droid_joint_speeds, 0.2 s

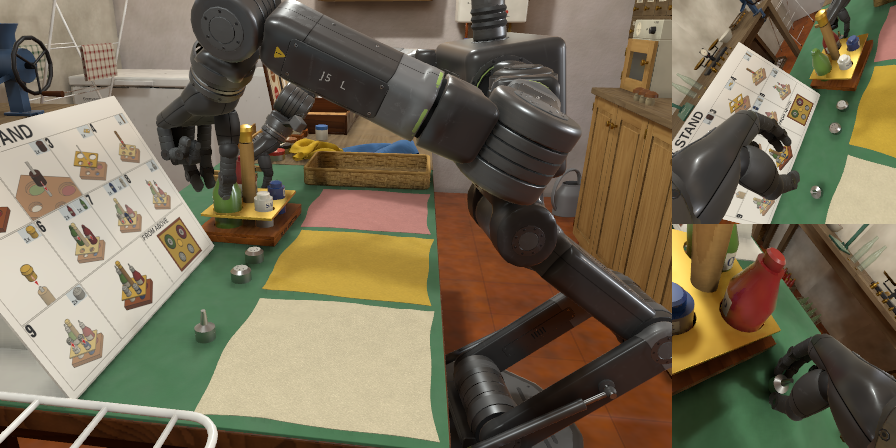R joints 104 37 -106 112 53 -59 71, 522 -79 15, 0 0 -100, 95 30 0, 22, tips 15 25 125, 24 61 125, 6 61 126, -10 40 66, -21 39 59. L joints 94 73 -61 83 109 -85 -37, 500 419 192, 0 0 -100, -64 77 0, 36, tips 15 -21 124, 23 -72 126, 6 -72 125, -10 -40 66, -21 -39 60. Torso joints 191. Base. Camera 365 1066 385, -2 -93 -36, -100 3 0

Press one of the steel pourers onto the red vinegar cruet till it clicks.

[0.00, 0.00, 0.00, 0.00, 0.00, 0.00, 0.00, 0.97, 0.009, 0.112, -0.034, -0.009, -0.053, -0.013, 0.000, -0.029, -0.019, 0.000, 0.000, -0.016, 0.003, -0.001, -0.015, 0.00, 0.00, 0.00, 0.00, 0.00, 0.00, 0.00, 0.63, 0.000, 0.000, 0.000, 0.000, 0.000, 0.000, 0.000, 0.000, 0.000, 0.000, 0.000, 0.000, 0.000, 0.000, 0.000, 0.000, 0.000, 0.000, 0.00]
